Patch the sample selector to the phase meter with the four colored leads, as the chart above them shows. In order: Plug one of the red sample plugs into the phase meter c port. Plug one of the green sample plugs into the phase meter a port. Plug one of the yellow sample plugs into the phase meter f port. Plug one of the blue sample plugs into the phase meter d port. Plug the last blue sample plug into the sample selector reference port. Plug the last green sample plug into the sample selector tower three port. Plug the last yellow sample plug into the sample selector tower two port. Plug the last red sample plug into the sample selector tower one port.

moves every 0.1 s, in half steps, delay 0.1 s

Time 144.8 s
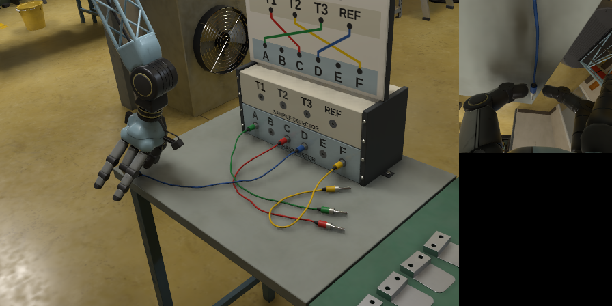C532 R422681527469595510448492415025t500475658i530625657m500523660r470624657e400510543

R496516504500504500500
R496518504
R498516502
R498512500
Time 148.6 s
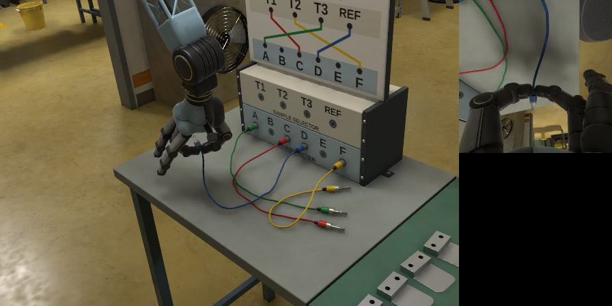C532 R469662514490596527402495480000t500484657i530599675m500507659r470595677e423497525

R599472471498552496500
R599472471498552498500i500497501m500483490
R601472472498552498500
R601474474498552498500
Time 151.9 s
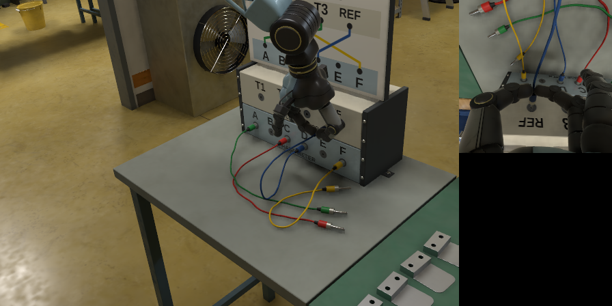C532 R534653506516598515432500573001t500484658i530595676m500508661r470595676e435512512

R518498518507494493500m500490495
R518498518507494493500t500507496m500489494
R520498522507492493500t500508496i500499500r500499500
R522500522505492494500m500487493
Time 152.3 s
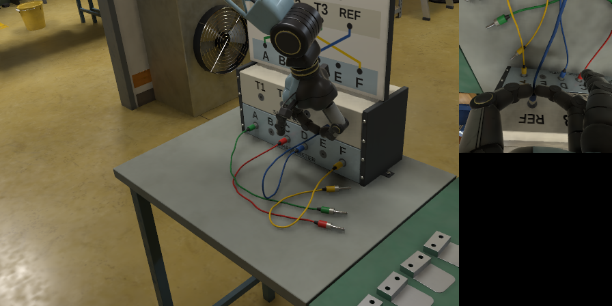C532 R537653508519596520429500570001t500484658i530595676m500508660r470595676e437511510

R515500515502496496500
Rt500508496m500487493
hold
hold
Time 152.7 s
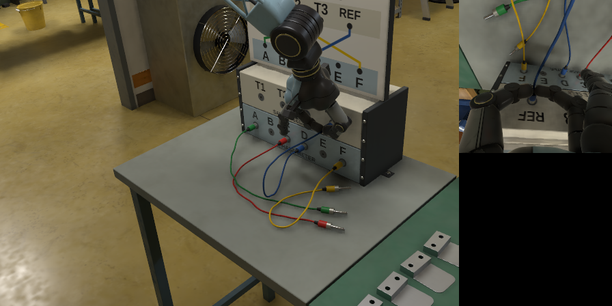C532 R538653509521595522427500569001t500484658i530594676m500508660r470594676e437511510

R507498511
R503498508
R498498504
R496498502
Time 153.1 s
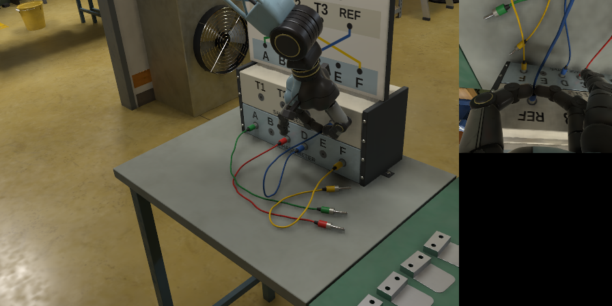C532 R538653509521595522427500569001t500484658i530594676m500508660r470594676e437510510

hold
hold
R496500500i500501500m500488493r500501500
Rt500505496i500508497m500494495r500508497
Rt500498498i500520489m500506498r500520489
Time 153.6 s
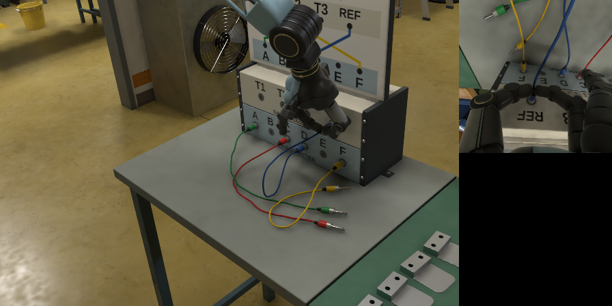C532 R537653509521595522427500568001t500483659i530596675m500507660r470596675e437510510

R494496497t500493500i500522487m500514500r500522487
R489480491502500500500t500492500i500519487m500515501r500519487
R485462485502506500500t500493500i500514489r500514489
R479450470502518500500t500496500
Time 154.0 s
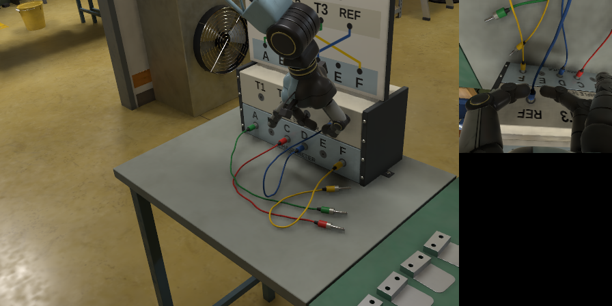C532 R535649507521595523428500570022t500476658i530620661m500521660r470620661e437505510

R472448457502528500500t500499500m500501500
R469460445504540502500
R474478439504548502500
R480498438504550500500
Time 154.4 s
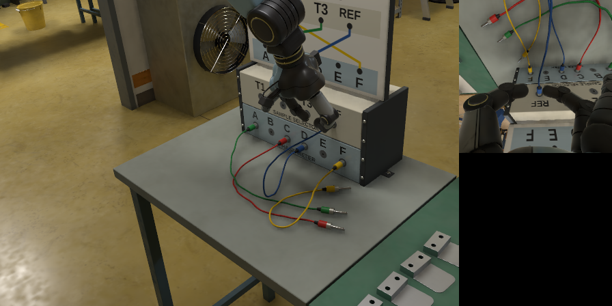C532 R529640496527594519451497587024t500475658i530624657m500523660r470624657e434492511

R482514440504552500500
R481536442504552500500
R483558448504550498500
R488588459504542498500e512564497
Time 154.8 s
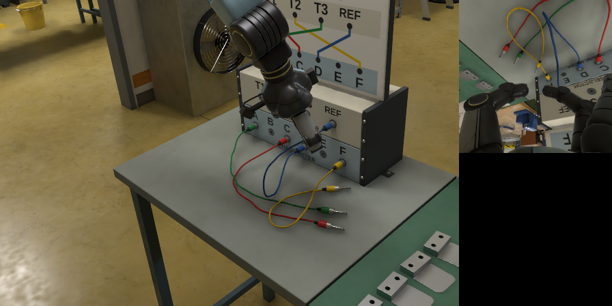C532 R526647484533594510487494599024t500475658i530624657m500523660r470624657e436494510

R491608471502534498500
R494610483502524498500
R497596494500514498500
R498576498500506498500
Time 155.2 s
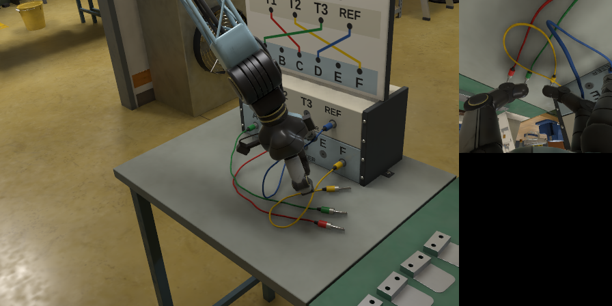C532 R524670479536593505507492599024t500475658i530624657m500523660r470625656e439512508

R500556500
R502532500
R500516500
hold
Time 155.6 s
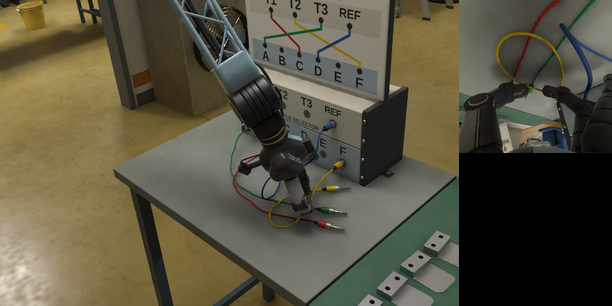C532 R524678479536593505507492599024t500475658i530624657m500523660r470625656e439519507

hold
hold
hold
Rr500499501
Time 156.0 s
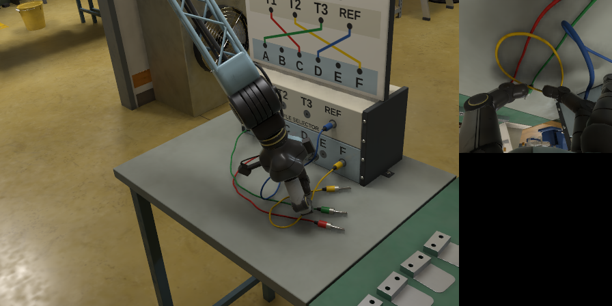C532 R524678479536593505507492599024t500475658i530624657m500523660r470625656e439519507

hold
R500500500500504500500
R502498498500512500500
R506496499500520500500
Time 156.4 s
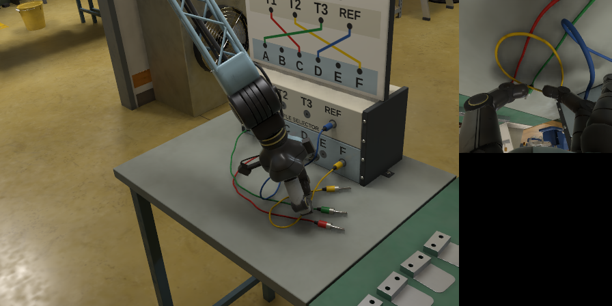C532 R524678479537593504511492599024t500475658i530624657m500523660r470624657e439519506

R506498501500530500500e509484487
R506500501500532500500
R504502498498528502500e521484470
R502502496498522502500e523482468
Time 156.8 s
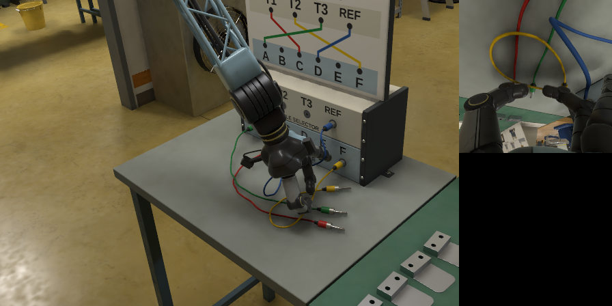C532 R526678479536593495532492594024t500475658i530624657m500523660r470625657e442515502

R502500498500520500500e512492483
R504498498500520500500e488508517
R498506498500520502500
R502502502500518500500
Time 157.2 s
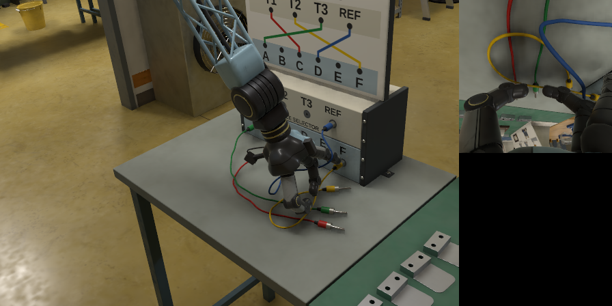C532 R527678479536593490545492589024t500475658i530624657m500523660r470625656e441516504

hold
R500500496500506502500r500498502
hold
R498502498r500497503
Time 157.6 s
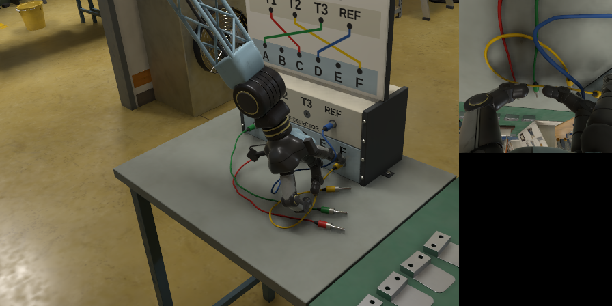C532 R527678479535593488549492587024t500475658i530624657m500523660r470626655e438519508

hold
hold
hold
R498506498r500496503
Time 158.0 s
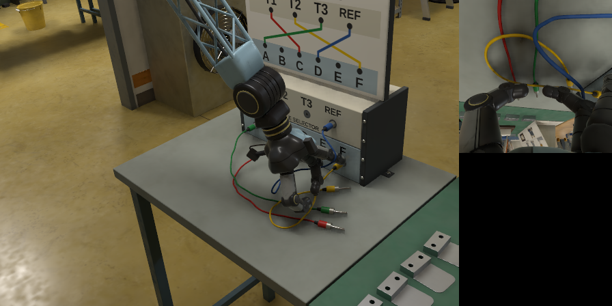C532 R527678479535593488549492587024t500475658i530624657m500523660r470626656e438519508

R498510496502500502500
R498512496r500497503
R500512496
R498514498500500502500
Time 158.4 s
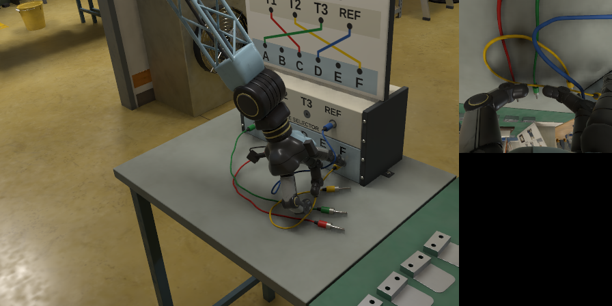C532 R527680479535593489549492587024t500475658i530624657m500523660r470627655e439520507

R498514496
R499514494502500502500r500495505
R500498500500500500500
hold
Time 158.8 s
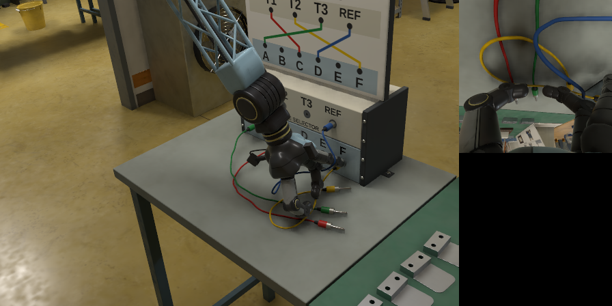C532 R527680479537592490548491588024t500475658i530624657m500523660r470626656e441520505

R496500498r500495504
Rr500497503
hold
Rr500498502
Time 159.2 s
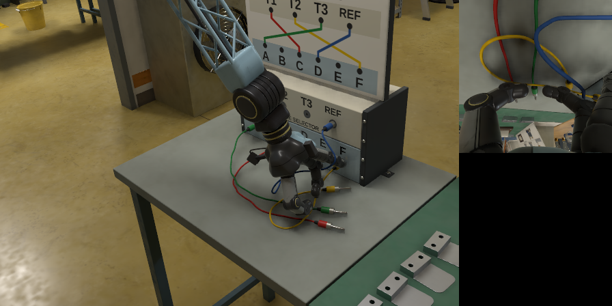C532 R527680479536593489548492588024t500475658i530624657m500523660r470624657e440520506

Rr500498502
R498506500r500499501
R498508498
Rr500499501
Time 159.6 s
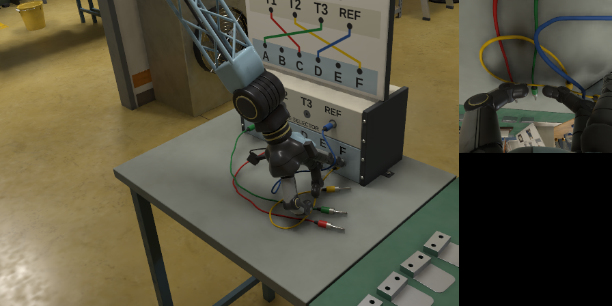C532 R527680479537592489548491588024t500475658i530624657m500523660r470625657e440520506

Rr500499501
hold
Rr500499501
hold
R498508498r500499501
R498510498
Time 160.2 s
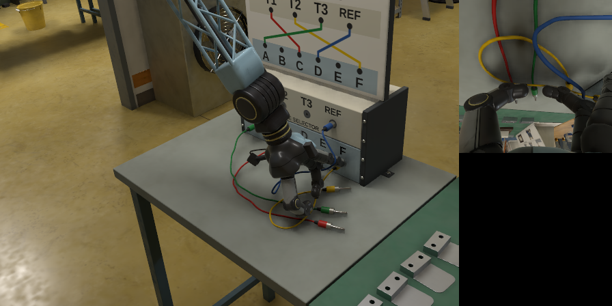C532 R527681479537592489548491587024t500475658i530624657m500523660r470626656e440521505

R496508498r500499501
hold
hold
R496508498
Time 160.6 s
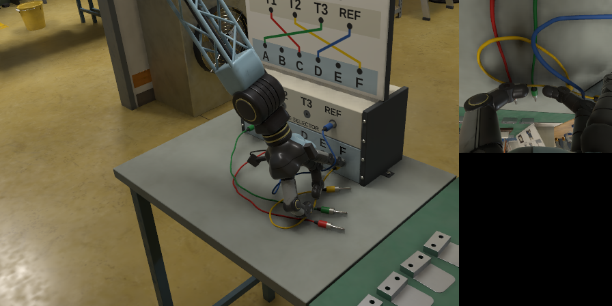C532 R527681480537592490548491587024t500475658i530624657m500523660r470627655e441520504

R496510498r500497502
hold
R496508498r500495504
Rr500494505
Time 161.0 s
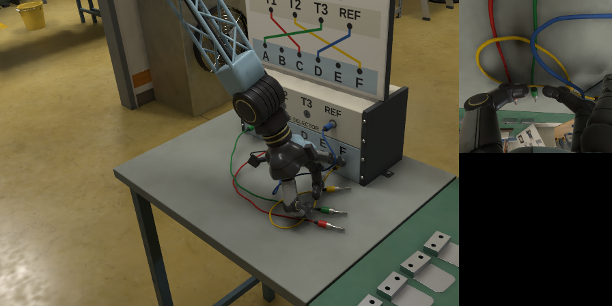C532 R528682479537592490548490587024t500475658i530624657m500523660r470628653e441521504

hold
Rr500495504
Rr500495505
R494510497r500495505
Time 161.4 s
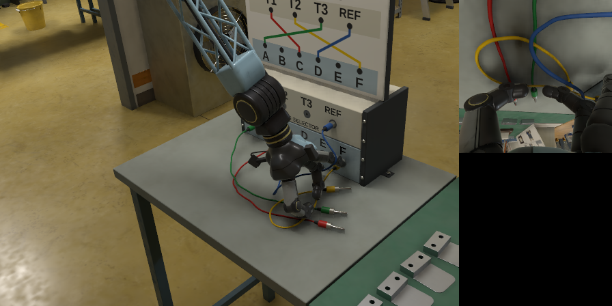C532 R528682480537592490548490587024t500475658i530624657m500522660r470627654e441521504

R494512497r500495505
Rr500492508
Rr500491508
Rm500500499r500489510
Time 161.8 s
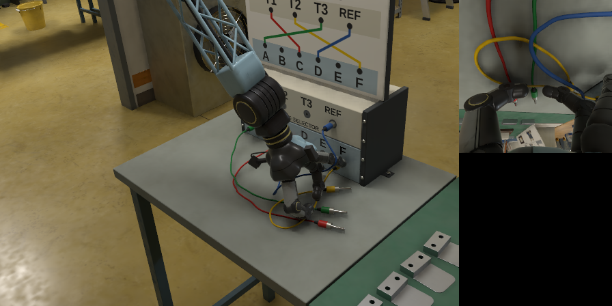C532 R528682479537592490548490587024t500475658i530624657m500523660r470628654e442521503

hold
hold
R490512497t500504500m500497501r500496504
R488514497t500505500m500496501r500498502
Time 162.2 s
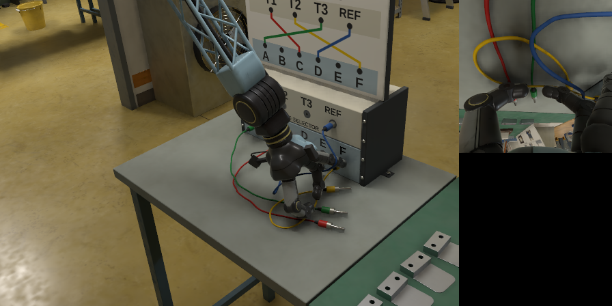C532 R528682480538592490548489587023t500475658i530624657m500522659r470626656e442521502

R488516497
Rt500504500m500495500r500497502
Rt500504500m500495500
Rm500495500
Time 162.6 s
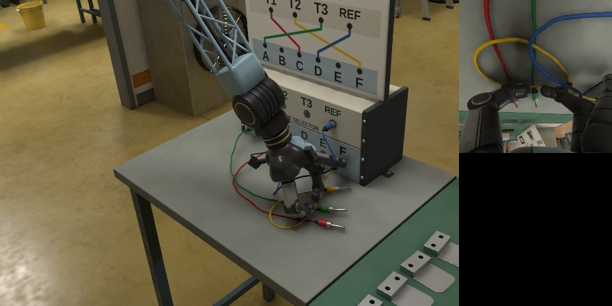C532 R528683480538592490549489586014t500480658i530624657m500517660r470628654e442521502

Rt500504500m500495500
Rt500504500m500495500
Rt500504499m500495500
Rt500505499m500495500
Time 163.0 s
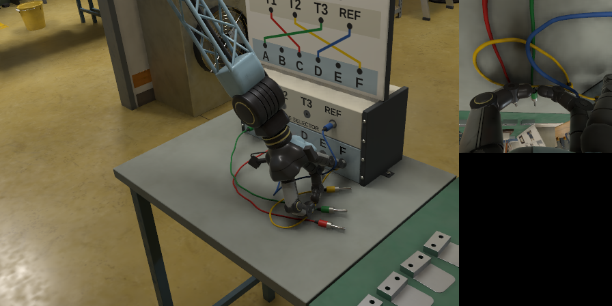C532 R528683480538592490549489586005t500484659i530624657m500512660r470627655e442521502

Rt500505499m500495500
Rm500495500
Rt500504500m500494500
Rt500504500
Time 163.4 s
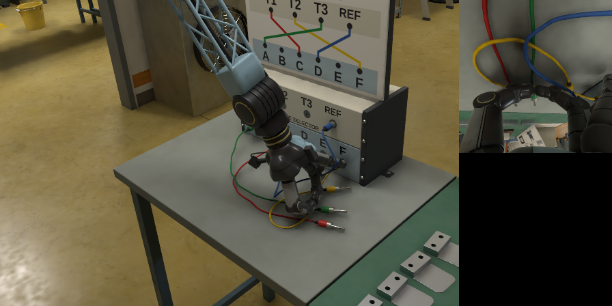C532 R528683480538592490549489586000t500488658i530624657m500507661r470626655e442521502

R488506497t500505500
R486496497t500506499m500496498
R484476498
R482454502t500504497i500500501m500492495
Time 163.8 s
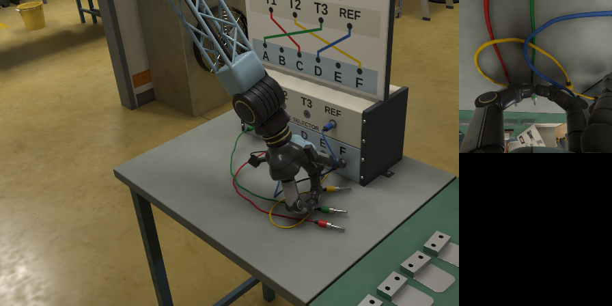C532 R527681480537592490549490587000t500489660i530624657m500508663r470624658e441519504

R483428506t500507494i500495505m500485491r500499501
R483408506t500511492i500493506m500479486r500497503e481418526
R483396512t500512492i500491507m500479486r500494505e471406531
R480390516i500490507r500493505e462408537
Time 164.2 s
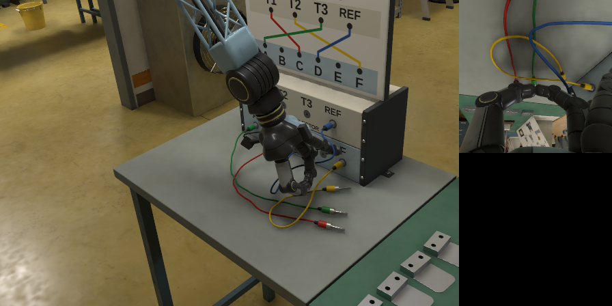C532 R524665481536593489548491587000t500490659i530619662m500507662r470617664e437501509

R480390524i500494505r500493505e451418546
R481390534500498502500i500497502e443426551
R480404542500486502500r500497502e455424530
R481422550500468502500r500499500e485414487
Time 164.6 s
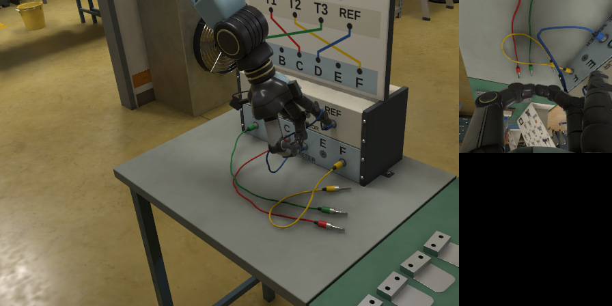C532 R519643487535593489546493588000t500490659i530608670m500507662r470603673e426485518

R485450549500456502500i500497502e511416453
R490472545500452504500i500496502r500502499e526436440
R492488545500452504500r500501499e530452439
R490494543500452504500i500498501e529466445
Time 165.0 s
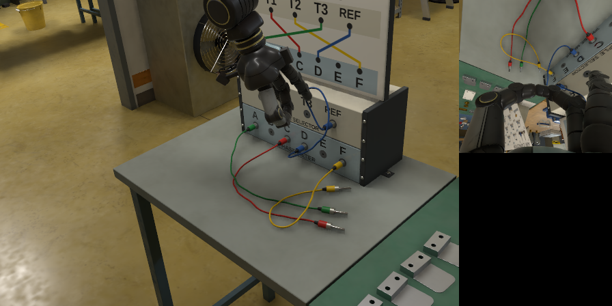C532 R516634497534594498516496599000t500490659i530605672m500507662r470598676e429472510

R488500539500450504500i500496502r500502499e527478450
R491504535498450504500i500496502r500500499e526488456
R493512533498452504500e524498464
R495514532498452504500i500497502r500499500
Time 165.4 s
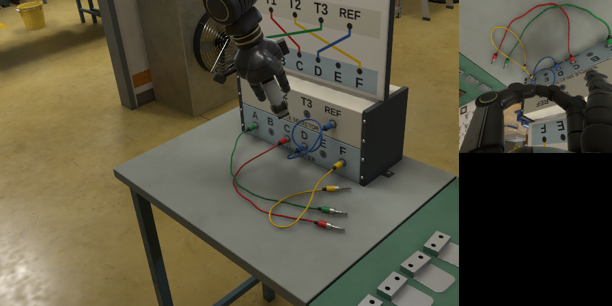C532 R513635506530595507480499598000t500490659i530601674m500507662r470597676e433470502

R497522530496452502500i500496501r500499500
R500528526496452502500t500500499i500500499m500500498r500503498
R504538524496456502500t500499499i500511493m500501498r500514493
R508546523496460502500i500518489r500520489
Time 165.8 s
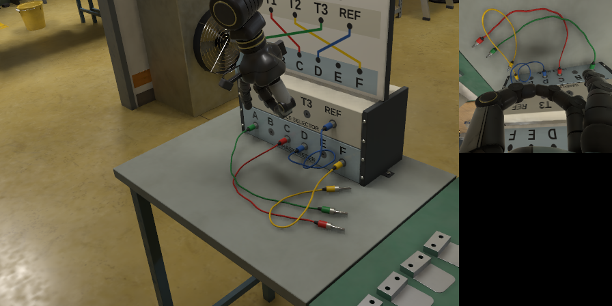C532 R513640512524596514446501584000t500489659i530598674m500508662r470597675e437475500

R506552519498470500500t500501498i500516490m500497497r500517490
R509548513500484500500i500507496r500506495
R508534505t500502499i500500501r500499500
R504520502i500496503r500497502e509516493
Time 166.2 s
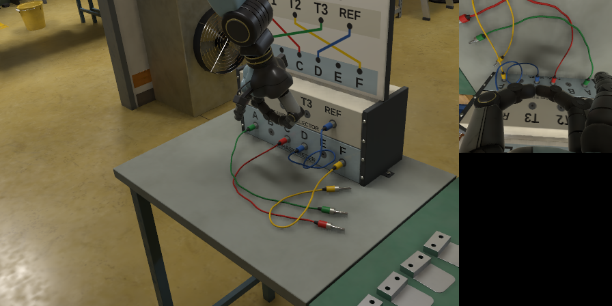C532 R515650516520597516432502573000t500489657i530616664m500509660r470614665e440485500

R500508502500500498500i500498501e507504491
R500502500i500501499r500498501e505500492
Rt500501499i500499500
Ri500498501r500499501
